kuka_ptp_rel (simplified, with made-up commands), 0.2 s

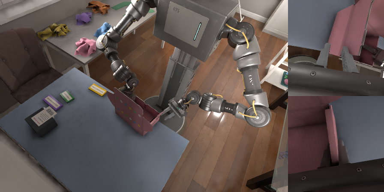R joints 43 23 -77 97 -68 -64 -38, 458 -124 22, 39 0 -92, 2 -100 1, 11. L joints 45 48 -106 127 14 -53 -73, 388 143 103, 54 -42 -73, 4 -85 52, 28. Torso joints 853. Base. Camera 961 304 1016, -53 -30 -79, -60 79 10

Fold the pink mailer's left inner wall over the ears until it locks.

R: PTP_REL {A1 0.01, A2 -0.16, A3 0.02, A4 0.10, A5 -0.51, A6 -0.20, A7 0.50}
R: GRIP(0.0)
L: PTP_REL {A1 5.86, A2 -5.08, A3 -0.17, A4 -2.01, A5 -17.71, A6 -4.41, A7 16.99}
L: GRIP(30.2)
